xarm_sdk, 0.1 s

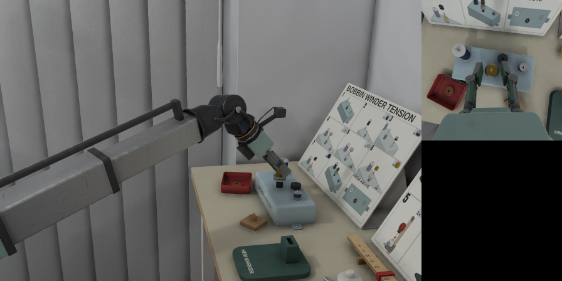R 846 572 110, 61 25 -75, 37 -93 0, 36. Base. Camera 694 -557 576, -2 94 -33, 100 2 0
arm.set_servo_cartesian([846.4, 571.6, 110.1, -179.8, -41.3, 21.7])
arm.set_gripper_position(323)
base.move(0.0, 0.0, 0.0)

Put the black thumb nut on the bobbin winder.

arm.set_servo_cartesian([846.4, 571.6, 117.6, -179.8, -41.3, 21.7])
